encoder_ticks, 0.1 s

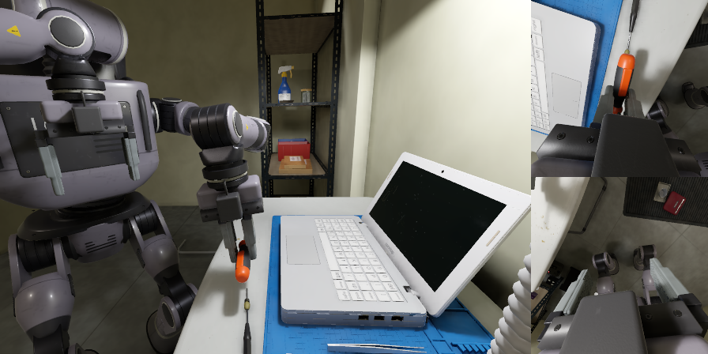R joints 104 11 -83 99 105 -97 89, 359 -4 194, 0 0 -100, 0 -100 0, 94. L joints 78 23 -73 78 69 -100 12, 533 155 67, 9 10 -99, -62 -77 -13, 21. Torso joints 207. Camera 828 -48 298, -72 63 -28, 66 75 -3
3234,2174,1100,3170,3247,944,3064,94,2933,2310,1213,2940,2833,907,2188,21,207

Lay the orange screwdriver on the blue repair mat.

3234,2174,1100,3170,3247,944,3064,94,2927,2358,1232,2975,2838,883,2260,0,207
